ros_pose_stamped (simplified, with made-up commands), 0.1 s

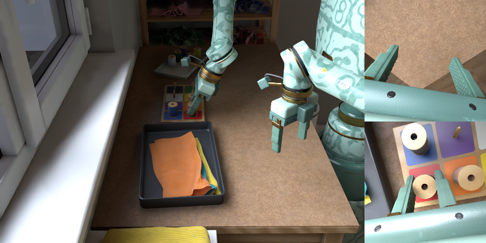R 532 -101 42, 43 -10 -90, -22 -98 0, 29. L 359 243 127, -1 1 -100, -92 -40 0, 80. Base. Camera 761 990 715, -15 -83 -54, -98 20 -3
right_pose: {position: {x: 0.5323, y: -0.1015, z: 0.0419}, orientation: {x: 0.968, y: -0.107, z: 0.227, w: 0.025}}
right_gripper: {position: 0.0292}
left_pose: {position: {x: 0.3591, y: 0.2430, z: 0.1273}, orientation: {x: -0.836, y: 0.549, z: 0.004, w: 0.000}}
left_gripper: {position: 0.0799}
base: {forward: 0.0000, left: 0.0000, turn_left: 0.000}

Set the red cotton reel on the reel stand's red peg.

right_pose: {position: {x: 0.5325, y: -0.1015, z: 0.0407}, orientation: {x: 0.968, y: -0.107, z: 0.226, w: 0.025}}
right_gripper: {position: 0.0442}
left_pose: {position: {x: 0.3592, y: 0.2429, z: 0.1273}, orientation: {x: -0.836, y: 0.549, z: 0.005, w: 0.000}}
base: {forward: 0.0000, left: -0.0002, turn_left: 0.000}
